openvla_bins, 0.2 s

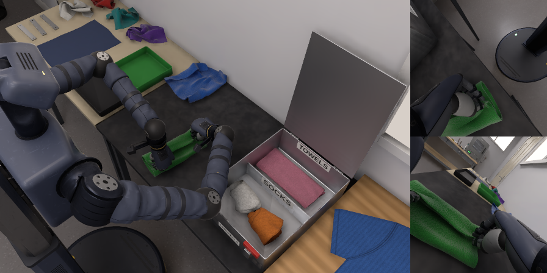R -37 2 1551, -16 41 90, -59 -77 24, 0, tips 14 38 125, 21 54 127, 5 52 126, -13 47 122, -28 49 109. L -195 101 1478, -35 14 92, -52 -85 -7, 0, tips 12 -39 125, 21 -53 126, 4 -52 126, -13 -47 122, -27 -49 109. Base. Camera 2062, -1 -61 -79

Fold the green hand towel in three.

129 131 126 120 134 123 0 126 106 137 129 143 133 127 141 130 128 137 128 127 137 129 131 130 129 109 141 119 0 126 150 137 129 113 133 127 116 131 128 119 129 127 119 128 128 128 128
